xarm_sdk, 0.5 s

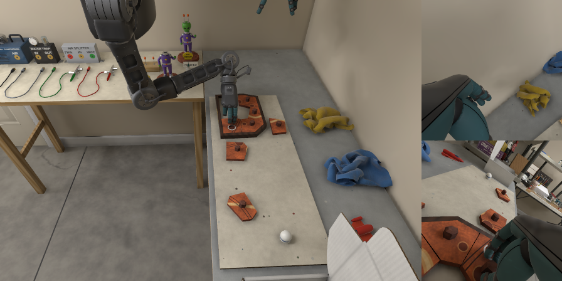R 398 -164 47, 3 -9 -100, 3 -100 9, 22, tips 14 28 124, 24 65 126, 6 65 125, -10 42 60. L 532 3 412, 0 0 -100, -100 0 0, 96, tips 15 12 123, 21 -106 124, 4 -106 125, -13 -107 122. Base. Camera 362 -1014 762, -4 71 -71, 100 6 0
right.set_servo_cartesian([398.3, -163.9, 47.0, 175.0, -1.7, 1.7])
right.set_gripper_position(193)
right.move_thumb(14.4, 28.5, 124.1)
right.move_index(23.5, 65.2, 125.7)
right.move_middle(5.6, 65.4, 125.4)
right.move_ring(-10.3, 41.7, 60.0)
left.set_servo_cartesian([532.3, 2.7, 411.6, 180.0, 0.0, -89.9])
left.set_gripper_position(850)
left.move_thumb(15.1, 12.0, 123.1)
left.move_index(21.1, -105.7, 124.2)
left.move_middle(4.0, -106.2, 125.3)
left.move_ring(-12.5, -106.9, 121.6)
base.move(0.0, 0.0, 0.0)

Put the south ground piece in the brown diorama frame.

right.set_servo_cartesian([424.7, -163.7, 99.8, 175.7, -1.3, 19.2])
right.set_gripper_position(326)
right.move_thumb(15.4, 21.1, 124.1)
right.move_index(23.5, 73.2, 125.7)
right.move_middle(6.6, 72.9, 125.3)
right.move_ring(-10.3, 40.7, 65.0)
left.set_servo_cartesian([532.4, 2.7, 411.7, 180.0, 0.0, -89.9])
base.move(-0.1, 0.0, 0.0)
